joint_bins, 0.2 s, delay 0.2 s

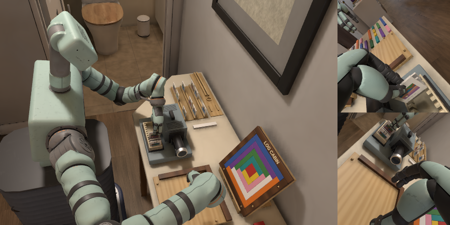R joints 48 99 -38 105 155 -77 -45, 443 -350 172, 0 0 -100, 18 98 0, 68, tips 13 -1 104, 18 80 105, 4 79 105. L joints 48 12 -24 114 106 -125 26, 394 -26 120, -10 -7 -99, -3 100 -7, 0, tips 13 -32 104, 17 -43 106, 3 -44 106. Torso joints 178. Base. Camera 206 -782 1013, 22 67 -71, 96 -26 5

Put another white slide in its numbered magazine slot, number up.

128 128 128 128 128 128 128 217 128 128 128 128 128 128 128 128 128 127 129 127 128 126 131 125 0 128 128 128 128 128 128 128 128 128 128 128 128 128
